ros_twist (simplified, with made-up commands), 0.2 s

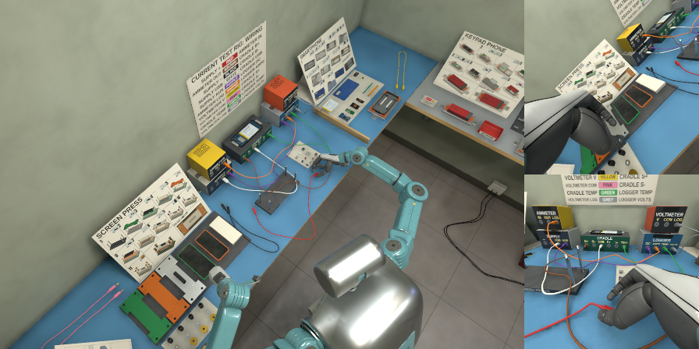R 647 -361 34, 4 64 -77, 100 -7 0, 11, tips 15 28 124, 15 66 126, 6 43 73. L 470 309 224, 0 -3 -100, -100 -7 0, 11, tips 15 -28 124, 15 -65 126, 6 -43 74. Base. Camera 117 424 1474, 41 -34 -85, -65 -76 -1

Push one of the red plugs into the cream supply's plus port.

right_twist: {linear: {x: -0.046, y: 0.059, z: 0.110}, angular: {x: -0.14, y: 0.03, z: -0.63}}
right_gripper: {position: 0.011}
right_thumb: {thumb_x: 0.000, thumb_y: 0.000, thumb_z: 0.000}
right_index: {index_x: 0.000, index_y: 0.000, index_z: 0.000}
right_middle: {middle_x: 0.000, middle_y: 0.000, middle_z: 0.000}
left_twist: {linear: {x: 0.000, y: 0.000, z: 0.000}, angular: {x: 0.00, y: 0.00, z: 0.00}}
left_gripper: {position: 0.011}
left_thumb: {thumb_x: 0.000, thumb_y: 0.000, thumb_z: 0.000}
left_index: {index_x: 0.000, index_y: 0.000, index_z: 0.000}
left_middle: {middle_x: 0.000, middle_y: 0.000, middle_z: 0.000}
cmd_vel: {linear: {x: 0.000, y: 0.000}, angular: {z: 0.00}}
